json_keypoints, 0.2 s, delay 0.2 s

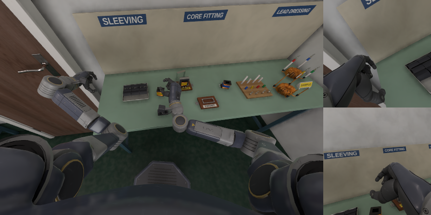R 531 26 985, 72 59 -37, 66 -41 62, 16, tips 15 25 125, 15 68 125, 7 44 74, -10 40 66, -21 39 60. L 547 424 942, 31 -15 -94, -94 -19 -28, 42, tips 15 -8 118, 15 -85 119, 6 -44 74, -10 -40 66, -21 -39 59. Base. Head 4 57. Camera 103 5 1424, 54 4 -84, 7 -100 0
{"right": {"points": [445.2, -44.9, 1029.5, 519.0, 33.4, 973.4, 543.0, 18.5, 996.0], "thumb": [15.4, 24.9, 124.8], "index": [15.1, 68.3, 125.4], "middle": [6.6, 43.8, 74.1], "ring": [-9.9, 39.8, 65.9], "little": [-21.4, 38.8, 59.5]}, "left": {"points": [509.6, 442.4, 1055.2, 517.5, 418.4, 933.9, 575.5, 430.0, 951.0], "thumb": [14.6, -7.9, 117.6], "index": [15.4, -85.3, 118.5], "middle": [6.1, -43.7, 74.3], "ring": [-9.7, -40.4, 65.7], "little": [-21.2, -39.4, 59.3]}, "base": [0.0, 0.0, 0.000], "head": [0.067, 0.997]}

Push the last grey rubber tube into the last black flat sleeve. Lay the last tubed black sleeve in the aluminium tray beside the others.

{"done": true}
